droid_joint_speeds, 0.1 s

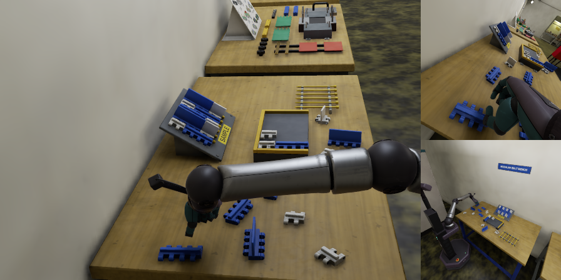R joints -34 64 -43 37 -2 80 106, 742 122 62, 26 0 -97, 5 -100 1, 8, tips 17 31 107, 18 63 108, 7 44 74, -10 41 66, -21 39 60. Torso joints 530. Base. Camera 471 1023 766, 20 -87 -45, -98 -18 -8

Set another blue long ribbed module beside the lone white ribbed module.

[0.06, 0.19, 0.03, -0.24, 0.03, 0.02, 0.08, 0.92, 0.000, 0.000, 0.000, 0.000, 0.000, 0.000, 0.000, 0.000, 0.000, 0.000, 0.000, 0.000, 0.000, 0.000, 0.000, 0.000, 0.000, 0.000, 0.00]
